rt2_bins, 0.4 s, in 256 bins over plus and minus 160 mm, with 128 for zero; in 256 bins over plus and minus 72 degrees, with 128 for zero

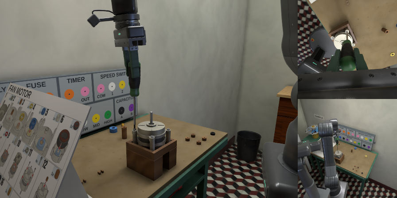R 535 95 312, -6 -7 -100, 79 -61 0, 29. Base. Camera 243 608 381, 41 -88 -24, -91 -42 -1

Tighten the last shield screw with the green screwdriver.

0 128 128 133 128 128 182 211 128 128 128
